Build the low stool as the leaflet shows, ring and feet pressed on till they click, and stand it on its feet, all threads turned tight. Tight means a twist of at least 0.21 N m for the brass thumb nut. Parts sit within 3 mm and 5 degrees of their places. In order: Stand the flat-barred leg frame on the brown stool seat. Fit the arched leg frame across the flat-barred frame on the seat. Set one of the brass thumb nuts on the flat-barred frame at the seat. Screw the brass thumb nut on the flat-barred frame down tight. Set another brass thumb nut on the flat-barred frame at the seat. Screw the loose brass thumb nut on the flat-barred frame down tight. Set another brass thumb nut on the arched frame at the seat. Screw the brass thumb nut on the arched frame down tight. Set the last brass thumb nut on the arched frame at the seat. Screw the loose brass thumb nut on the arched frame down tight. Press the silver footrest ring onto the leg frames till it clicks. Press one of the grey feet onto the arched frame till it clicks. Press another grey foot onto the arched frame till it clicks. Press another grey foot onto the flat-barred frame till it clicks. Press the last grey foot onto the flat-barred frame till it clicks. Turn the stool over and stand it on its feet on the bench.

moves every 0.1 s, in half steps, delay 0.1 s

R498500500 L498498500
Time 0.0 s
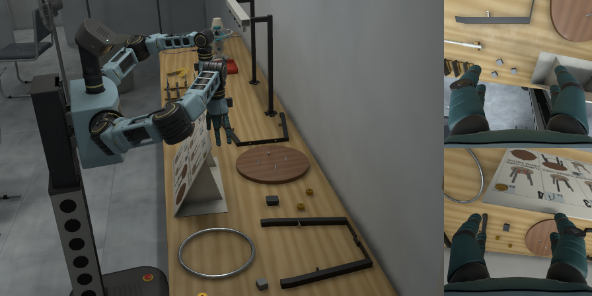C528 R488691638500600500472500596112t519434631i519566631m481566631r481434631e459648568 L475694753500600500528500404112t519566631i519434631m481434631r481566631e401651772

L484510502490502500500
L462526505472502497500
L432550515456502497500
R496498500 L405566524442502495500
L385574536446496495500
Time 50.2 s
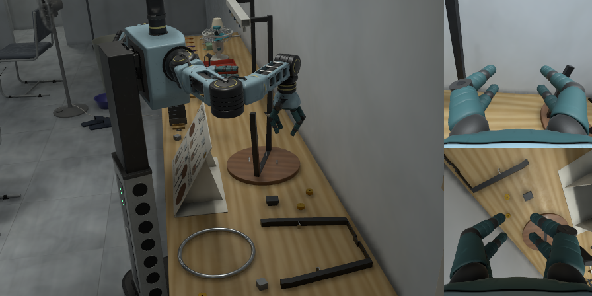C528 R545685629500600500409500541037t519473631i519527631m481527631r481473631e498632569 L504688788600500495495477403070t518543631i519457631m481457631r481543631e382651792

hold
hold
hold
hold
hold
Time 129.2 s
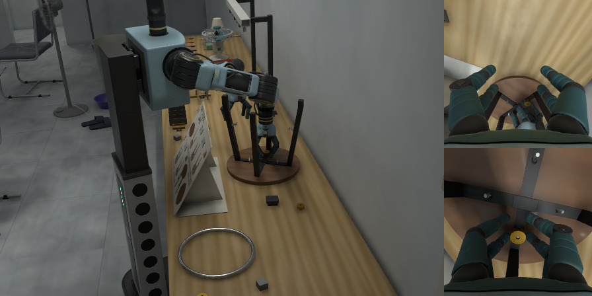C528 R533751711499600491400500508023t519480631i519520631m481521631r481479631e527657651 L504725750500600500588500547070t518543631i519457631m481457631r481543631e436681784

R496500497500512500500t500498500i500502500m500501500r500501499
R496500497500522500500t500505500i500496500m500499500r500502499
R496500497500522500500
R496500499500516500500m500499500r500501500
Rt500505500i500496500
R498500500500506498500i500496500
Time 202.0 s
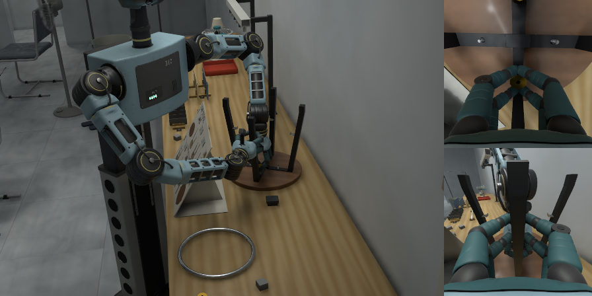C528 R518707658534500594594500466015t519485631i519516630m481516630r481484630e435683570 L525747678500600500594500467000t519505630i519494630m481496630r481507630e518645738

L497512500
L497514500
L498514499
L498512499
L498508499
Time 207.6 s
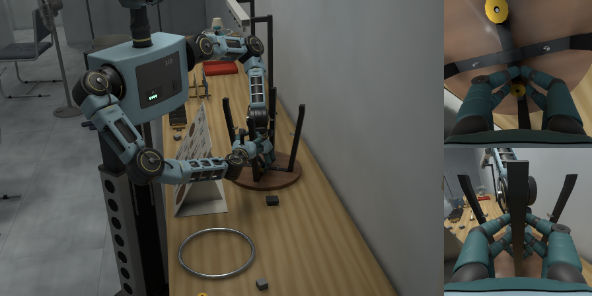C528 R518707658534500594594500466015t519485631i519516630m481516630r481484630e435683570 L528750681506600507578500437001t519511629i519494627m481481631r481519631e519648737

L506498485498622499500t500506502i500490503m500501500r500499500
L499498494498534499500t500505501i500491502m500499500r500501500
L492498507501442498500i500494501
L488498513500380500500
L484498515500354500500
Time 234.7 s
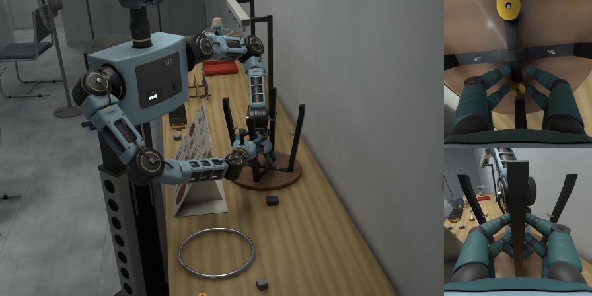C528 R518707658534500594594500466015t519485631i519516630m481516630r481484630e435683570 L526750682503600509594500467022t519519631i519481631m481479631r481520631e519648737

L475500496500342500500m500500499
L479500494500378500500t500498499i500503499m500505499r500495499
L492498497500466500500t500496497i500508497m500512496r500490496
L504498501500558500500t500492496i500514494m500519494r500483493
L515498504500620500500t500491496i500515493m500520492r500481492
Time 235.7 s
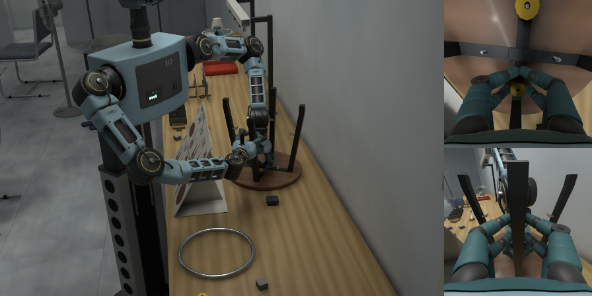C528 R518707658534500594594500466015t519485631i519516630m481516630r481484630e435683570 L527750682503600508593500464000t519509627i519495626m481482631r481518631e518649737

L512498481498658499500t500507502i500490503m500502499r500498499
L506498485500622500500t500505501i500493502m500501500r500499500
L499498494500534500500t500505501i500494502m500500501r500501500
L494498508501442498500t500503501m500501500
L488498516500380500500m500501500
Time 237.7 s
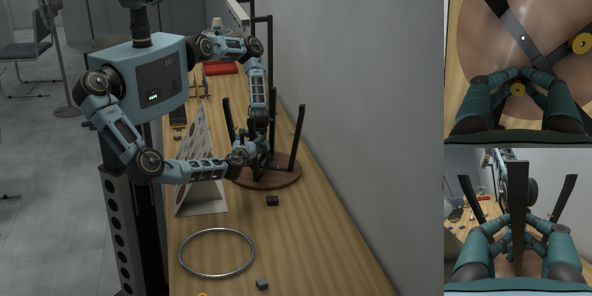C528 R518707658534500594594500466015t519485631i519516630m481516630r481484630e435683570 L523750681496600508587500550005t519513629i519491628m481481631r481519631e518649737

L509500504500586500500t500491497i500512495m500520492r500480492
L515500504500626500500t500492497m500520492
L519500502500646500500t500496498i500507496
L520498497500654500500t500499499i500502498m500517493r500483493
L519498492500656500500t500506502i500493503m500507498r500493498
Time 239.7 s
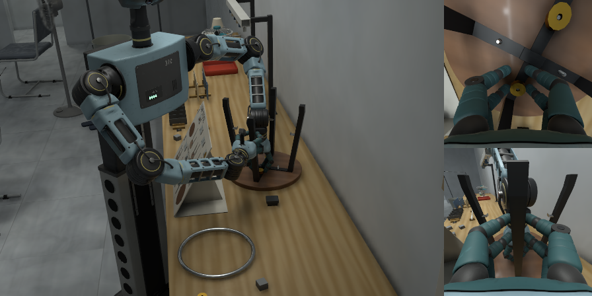C528 R518707658534500594594500466015t519485631i519516630m481516630r481484630e435683570 L524751682498600509598500520018t519517631i519482631m481479631r481520632e518649737

L500498500500514500500t500490496i500516493m500520492r500480492
L510498503500596500500
L518498503500638500500t500497499i500505498r500481492
L520498500500652500500t500502501i500497502m500512496r500488496
L520498497500654500500t500508503i500489504m500503499r500496499
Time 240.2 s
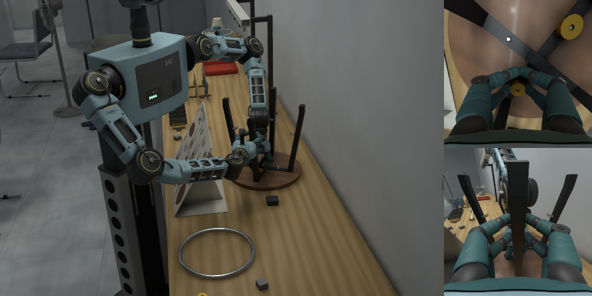C528 R518707658534500594594500466015t519485631i519516630m481516630r481484630e435683570 L524751682498600509599500517000t519509627i519496626m481482631r481518631e518649737

L519498492500654500500i500490504
L517498488500656500500t500503501i500495502m500507498r500493498
L513498482498658499500t500501500i500498501m500506498r500494498
L509498482498652499500t500502500i500496501m500503499r500497499
L503498490498580499500t500505501i500494502m500501500r500501500
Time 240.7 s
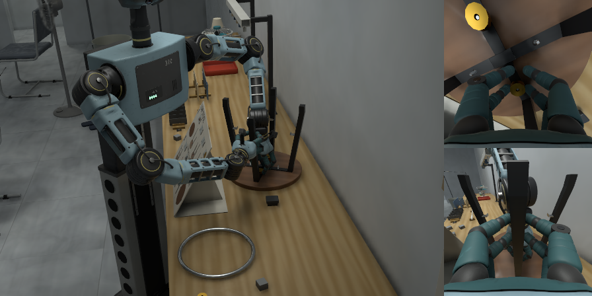C528 R518707658534500594594500466015t519485631i519516630m481516630r481484630e435683570 L528750681506600507570501429012t519515630i519487629m481481631r481519631e518649737

L496498502501486498500i500494501m500499500e505498496
L489498512501404498500
L485498516501362498500
L482498514500348500500m500501500
L479500512500348500500
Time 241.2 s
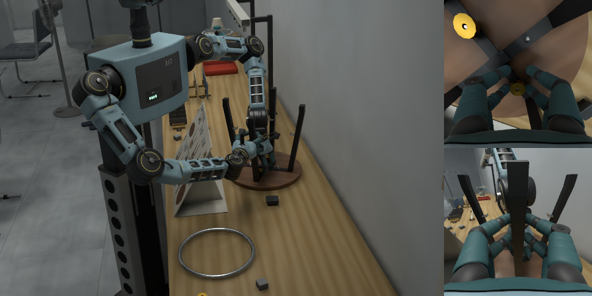C528 R518707658534500594594500466015t519485631i519516630m481516630r481484630e435683570 L528750680507600506565500424022t519520631i519481631m481479631r481520631e519648737

L477500508500352500500
L478500503500358500500t500497501i500503501m500504500r500495500
L478498499500370500500t500496501i500504501m500506500r500499500
L481498496502382501500t500495500i500504500m500501499
L485498496502414501500t500498499i500503499m500506498r500493498
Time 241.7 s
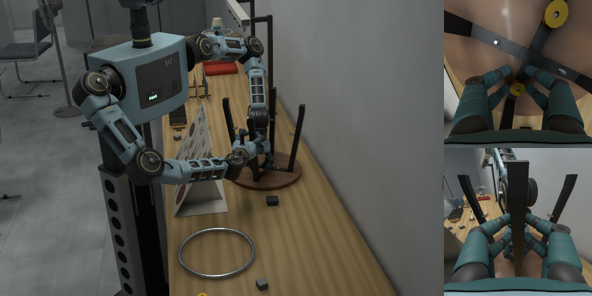C528 R518707658534500594594500466015t519485631i519516630m481516630r481484630e435683570 L524751682499600509599500514019t519518631i519483631m481480632r481521632e518649737

L492498497500450500500t500495497i500509496m500512495r500486495
L496500499500478500500t500492496i500515493m500519493r500480492
Lt500492496i500515493m500520492r500479491
Li500510495
Lt500499499i500502499m500517493r500482493
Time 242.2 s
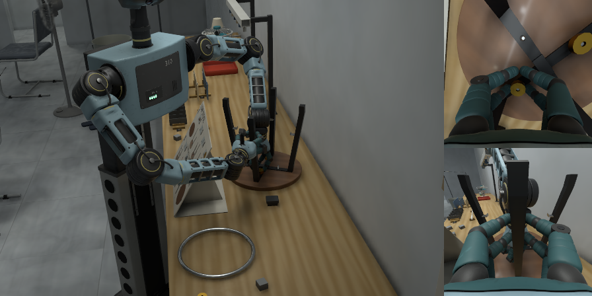C528 R518707658534500594594500466015t519485631i519516630m481516630r481484630e435683570 L523751681495600508587501550000t519509628i519495626m481482631r481518631e518649737

L500498500500518500500t500505502i500492503m500507498r500492498
L506498502500562497500t500507503i500489504m500504499r500495499
L512498504500606497500t500505502i500492503m500506498r500494498
L518498503500638497500t500498499i500503499m500514495r500486495
L520498500500652500500t500492497i500512495m500520492r500479492
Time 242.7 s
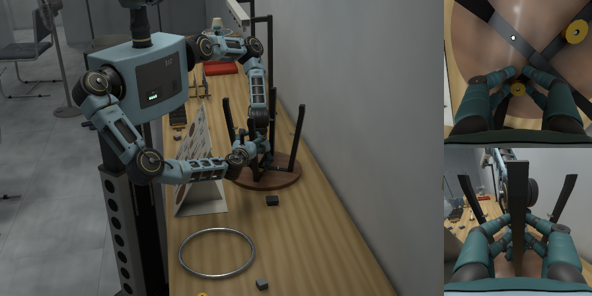C528 R518707658534500594594500466015t519485631i519516630m481516630r481484630e435683570 L523751682496600509594500535008t519514630i519489628m481481631r481519631e518649737

L519498494500656500500t500492497r500480492
L517498490500656500500
L515498486500650497500t500499499i500502499m500518493r500483493
L511498486500640497500t500501500i500499500m500515494r500485494
L506498485500624497500t500504502i500494502m500510497r500491497
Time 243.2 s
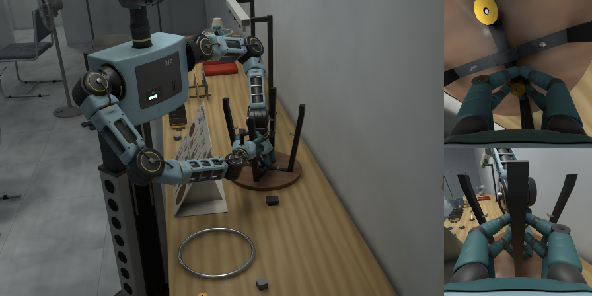C528 R518707658534500594594500466015t519485631i519516630m481516630r481484630e435683570 L528751681506600506571500430000t519509628i519496626m481481631r481518631e518649737

L501498488500582500500t500508503i500488504m500503499r500498499
L497498500500502500500t500510503i500486505m500499500r500501500
L494498511500426500500e505496496
L491498516500372500500m500501500
L485498516500352500500
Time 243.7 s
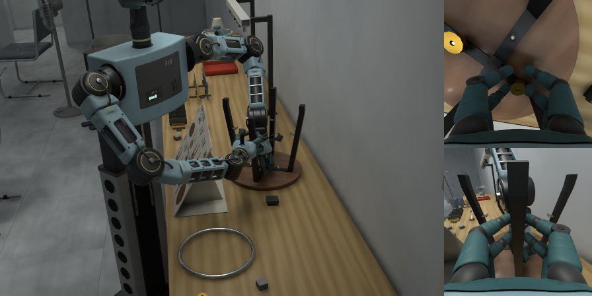C528 R518707658534500594594500466015t519485631i519516630m481516630r481484630e435683570 L529751679509600503534500406017t519518631i519485630m481479631r481521631e518648737

L480498513500346500500
L476500509500346500500i500499500
L475500504502344501500m500502499
L474500501502344501500t500495501i500505500m500502500
L476498495502342501500t500495500i500505500m500501500
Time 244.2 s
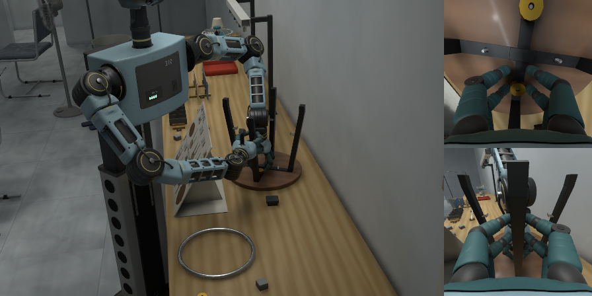C528 R518707658534500594594500466015t519485631i519516630m481516630r481484630e435683570 L525751682501600509599500489023t519520631i519480631m481479631r481520631e519648737

L482498494500378500500t500499500i500501500m500502500r500498500
L492498497500466500500t500498498i500505497m500508497r500492497
L506498502500558500500t500494497i500511495m500515495r500485495
L514498505500620500500t500489495i500518492m500521492r500479492
L518498503500646500500t500492496i500514494m500520492r500480492
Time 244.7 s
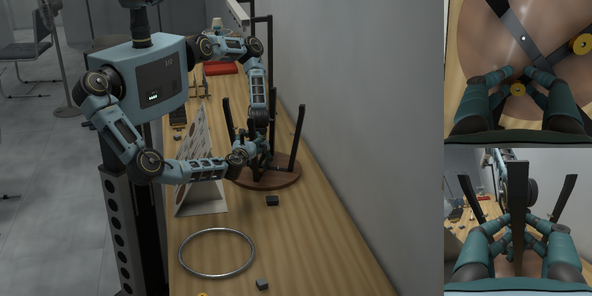C528 R518707658534500594594500466015t519485631i519516630m481516630r481484630e435683570 L523751682496600508589500545011t519515630i519487629m481481631r481519631e518649737

L519498502501654498500t500496498i500508496
L520498497501656498500t500499500i500502499m500518493r500483493
L517498490501656498500t500505502i500493503m500507498r500493498
L515498486500658500500t500507503i500490504m500505499r500495499
L512498481498660499500t500507503i500489504m500504499r500496499
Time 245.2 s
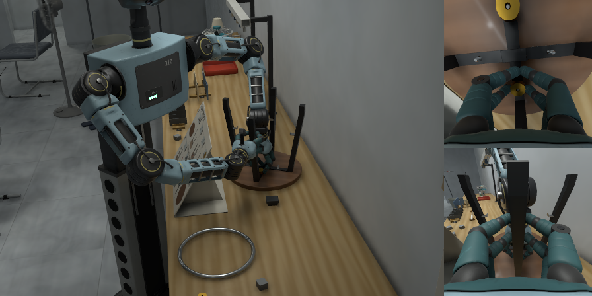C528 R518707658534501594594500466015t519485631i519516630m481516630r481484630e435683570 L527751682505600508585500447000t519510628i519495626m481481631r481519631e518649737

L506498485498624499500t500506502i500490503m500501500r500499500
L499498494498534499500t500505501i500492502m500499500r500501500
L492498507500442500500m500501500
L489500514500380500500m500501500
L484500515500354500500
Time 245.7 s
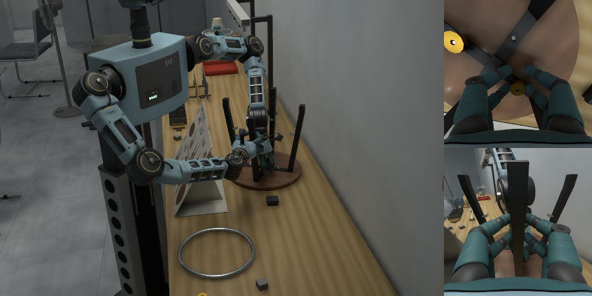C528 R518707658534500594594500466015t519485631i519516630m481516630r481484630e435683570 L529750679508600503542499409021t519519631i519482631m481479631r481520631e518648737

L480500513501348498500i500499500e504502495
L478498509503364500500m500502499
L486498505503408500500
L492498501500450500500
hold
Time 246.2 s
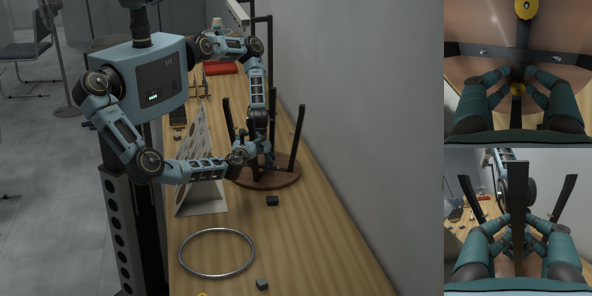C528 R518707658534500594594500466015t519485631i519516630m481516630r481484630e435683570 L526750682502600509598500479023t519520631i519481631m481480631r481521631e519649737

hold
hold
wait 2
Rt500510497i500487495m500485494r500515494 L497500500502504501500t500502500i500497500m500499500r500502500
Rt500512496i500484493m500482492r500518492 L496502499502498501500
Ri500483493m500481492r500519492 L491502498502458501500i500498500
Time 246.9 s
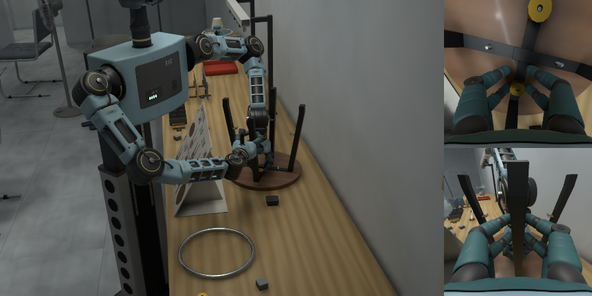C528 R518707658534500594594500466015t519485631i519516630m481516630r481484630e435683570 L526751682501600509599500487024t519520631i519480631m481479631r481521631e519649737

Rt500511496i500484493m500482492r500518492 L486502499500418500500t500495500i500506500m500505500r500495500
Rt500510496i500485494m500483493r500516493 L486500499500420500500t500490500i500510500r500492500
L490500500500450500500t500495500i500507500m500501500r500495500
Rt500509497i500486495m500484494r500515494 L496500499500482500500t500495500i500505500m500499499r500500499
Rm500485494 L497500500500504500500t500496499i500506498m500509497r500490497
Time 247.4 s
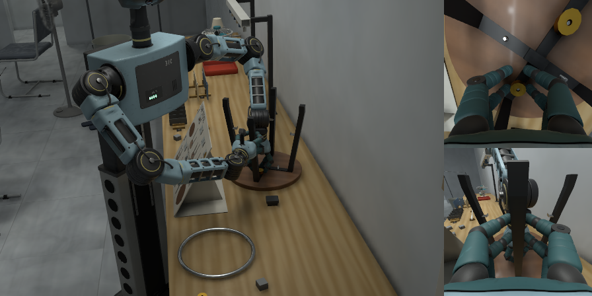C528 R518707658534500594594500466015t519485631i519516630m481516630r481485630e435683570 L524751682497600509597500523013t519515631i519485631m481480632r481520632e519649737

L502500501500544500500t500483491i500525486m500531486r500469485
Ri500487495r500514494 L509498502500586500500t500471481i500541467m500548467r500452466
L514498498500618500500t500468474i500542456m500553451r500446450
L516498499501626498500t500474480i500536464m500550456r500449455
Rt500508497i500488495m500486495r500513495 L512498497501596498500t500484488i500526478m500542470r500457469
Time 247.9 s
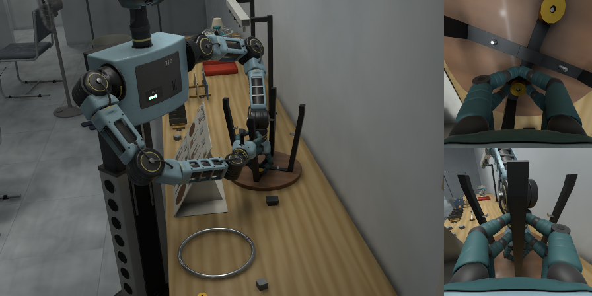C528 R518707658534500594594500466015t519485631i519516630m481516630r481485630e435683570 L525751682500600510600501490000t519506627i519497626m481483631r481518631e519649737

L507498498500558500500t500503500i500502497m500518492r500481491
L501498498500528500500t500518504i500481505m500497500r500502499
L497498500500494500500t500519505i500477506m500495501r500505500
Lt500515504i500480505m500495500r500505500
Lt500506501i500490502m500496500r500504500
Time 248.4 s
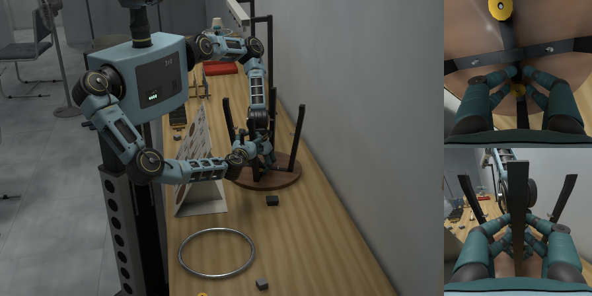C528 R518707658534500594594500466015t519485631i519516630m481516630r481485630e435683570 L527751681504600509587501450008t519515629i519490627m481480631r481520631e519649737

Lt499500500m500498500r500501500
Lt500499500m500501500
Lt500501500m500501500
L497500500498502499500t500494498i500510497m500512497r500489497
L496500499498496499500t500499500i500502500m500503500r500498500
L492500501498462499500t500491498i500513496m500513496r500487496
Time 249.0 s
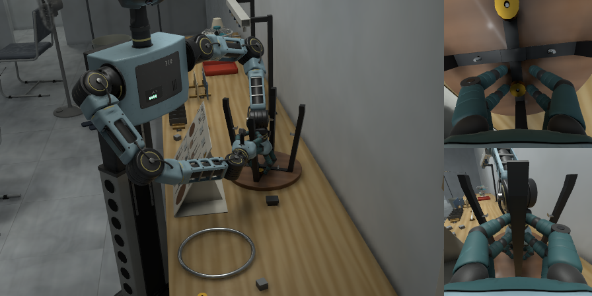C528 R518707658534500594594500466015t519485631i519516630m481516630r481485630e435683570 L527751681504600509590500455031t519524631i519477631m481479631r481522631e519649737

L486498502500422500500t500501501i500497502m500497501r500502501
L483498502500394500500t500501501r500503501
L482498501501392498500t500498501i500501502m500498501r500502501
L487500500501422498500t500491500
L493500500500460500500t500495500m500501500r500499500
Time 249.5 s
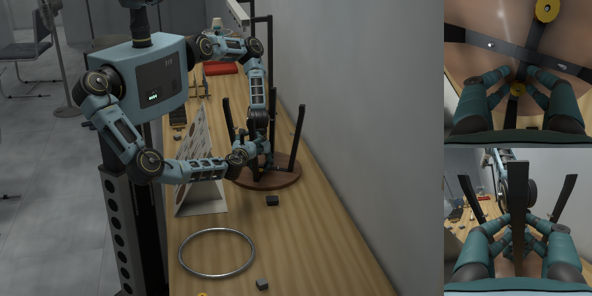C528 R518707658534500594594500466015t519485631i519516630m481516630r481485630e435683570 L525751682500600509600500501025t519521631i519480631m481479631r481522631e518650737

Lt500495500i500505500
L497498500500508500500t500496498i500508497m500510497r500490497
L504498501500548500500t500481491i500529484m500531485r500469485
L510498500500590500500t500469479i500543464m500548465r500452465
L514498498500620500500t500467473i500543453m500553448r500446448
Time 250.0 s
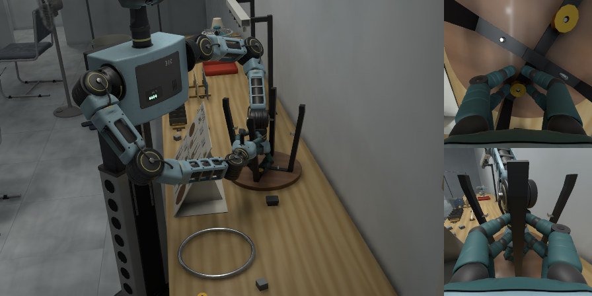C528 R518707658534500594594500466015t519485631i519516630m481516630r481485630e435683570 L524751682499600509599500512000t519509629i519493628m481481631r481520631e518650737

L516498499501624498500t500473478i500537461m500550454r500449454
L512498501501594498500t500483488i500526478m500541471r500459472
R496500495 L510498510t500504500i500500498m500506497r500494497
L504498505501524498500t500519505i500478506m500483505r500517505
Lt500519505i500475507m500481505r500519505
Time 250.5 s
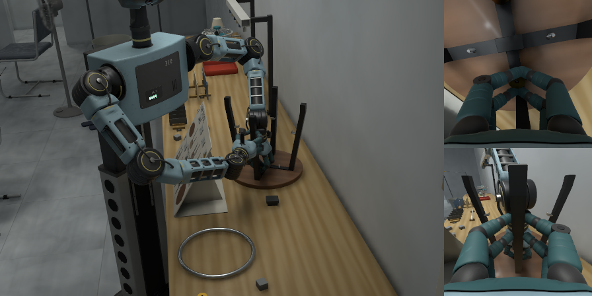C528 R518706658534500594594500466015t519485631i519516630m481516631r481485630e436683571 L527751680505600507585500447000t519507626i519499624m481495626r481505626e518650737

Ri500489495m500487494r500512495 Li500474507m500480505
L501500506500504500500i500482504m500484503r500509502
Ri500490496m500487495 L498498499t500501500i500495501m500492501
Ri500488496m500486494r500513495 Li500501500m500499500
Rt500510497i500486495m500484493r500515494 Lt500499500i500503500m500503500
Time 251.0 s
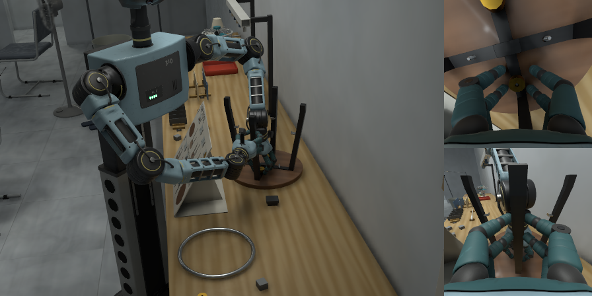C528 R518706658534500594594500466015t519485631i519516630m481516631r481485630e436683571 L527751682505600508582500443036t519525631i519473631m481474631r481523631e518649737

Rt500510496i500485494m500483492r500516493 L497498498501502498500i500503500
Rm500483493 L498498499501504498500t500499500
Rt500509496i500487494m500484493r500514494 Lr500500501
Rt500508497i500487495m500485494 Lt500499500i500501500
Lt500499500i500501500r500499500
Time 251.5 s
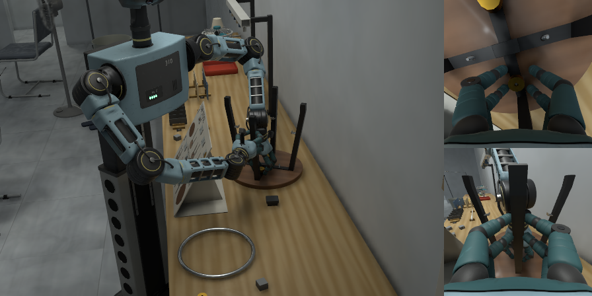C528 R518706658534500594594500466015t519485631i519516630m481516630r481485630e435683571 L527751681506600508581500442032t519524631i519476631m481477631r481523631e518650737

Rt500510497i500486494m500483493r500515494 Li500501500
Ri500485494
Rt500510496
Rt500509497i500487495m500485494r500514494 Lt500501500i500499500m500499500r500502500
Rt500508497i500488495m500486494r500513495 Lt500502500i500497500m500498500r500503500
